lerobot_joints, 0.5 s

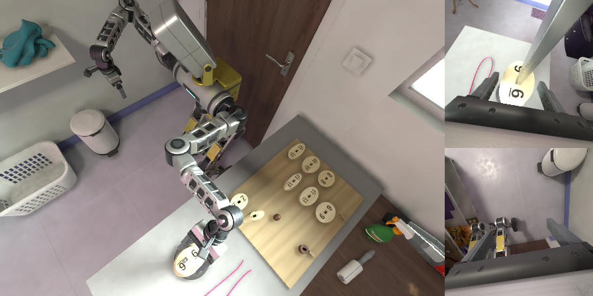R joints -11 112 19 124 -68 84 -142, 327 -332 962, 0 0 -100, 0 -100 0, 110. L joints 103 -2 79 89 123 97 -81, 509 515 1063, 71 1 -71, 2 -100 0, 80. Torso joints 327. Base. Camera 477 542 1827, -35 -30 -89, -75 66 8
{"right_j1.pos": -10.6, "right_j2.pos": 112.2, "right_j3.pos": 18.9, "right_j4.pos": 123.8, "right_j5.pos": -67.8, "right_j6.pos": 83.8, "right_j7.pos": -141.7, "right_grip.pos": 100, "left_j1.pos": 102.7, "left_j2.pos": -2.0, "left_j3.pos": 79.0, "left_j4.pos": 89.0, "left_j5.pos": 122.6, "left_j6.pos": 97.1, "left_j7.pos": -80.9, "left_grip.pos": 73, "t1.pos": 327.1, "forward.pos": 0.0, "left.pos": 0.0, "turn_left.pos": 0.0}

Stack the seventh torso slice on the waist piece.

{"right_j1.pos": -10.7, "right_j2.pos": 112.3, "right_j3.pos": 18.9, "right_j4.pos": 123.8, "right_j5.pos": -67.8, "right_j6.pos": 83.8, "right_j7.pos": -141.7, "right_grip.pos": 100, "left_j1.pos": 116.2, "left_j2.pos": -3.4, "left_j3.pos": 86.3, "left_j4.pos": 112.1, "left_j5.pos": 106.8, "left_j6.pos": 98.5, "left_j7.pos": -106.1, "left_grip.pos": 73, "t1.pos": 327.5, "forward.pos": 0.2, "left.pos": 0.0, "turn_left.pos": 0.0}
